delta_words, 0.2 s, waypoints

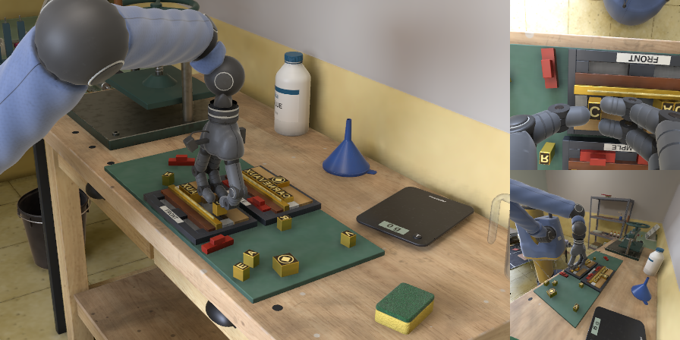R -64 684 1336, -4 100 -3, -54 0 84, 11, tips 0 -18 159, 15 16 160, -15 16 161. Base. Camera 1626, 0 42 91, 100 -1 0

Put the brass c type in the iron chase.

R down 10 near 1 close 11t500507496i500495498m500494497 B500500500
